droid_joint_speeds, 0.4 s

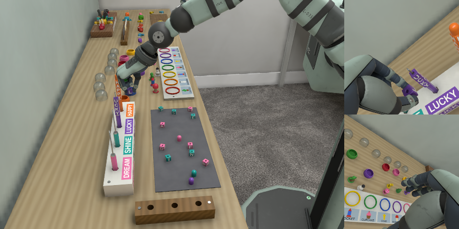R joints 156 30 36 97 58 -17 -18, 545 -266 331, 0 0 -100, 97 -26 0, 81, tips 13 -10 103, 18 89 104, 3 90 105, -11 90 102. L joints 133 -5 -2 80 5 -16 28, 663 200 182, 5 -13 -99, -91 -41 0, 4, tips 13 -27 105, 13 -50 105, 6 -38 54, -8 -35 48. Torso joints 701. Base. Camera 361 940 600, 19 -82 -54, -98 -22 -1

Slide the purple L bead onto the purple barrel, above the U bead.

[0.01, 0.01, 0.00, 0.02, 0.00, 0.00, 0.00, 0.00, 0.000, 0.000, 0.000, 0.000, 0.000, 0.000, 0.000, 0.000, 0.000, 0.000, 0.000, 0.000, -0.32, 0.04, -0.05, -0.68, -0.01, -0.35, -0.06, 1.00, 0.000, 0.000, 0.000, 0.000, 0.000, 0.000, 0.000, 0.000, 0.000, 0.000, 0.000, 0.000, 0.000, 0.000, 0.000, 0.000]
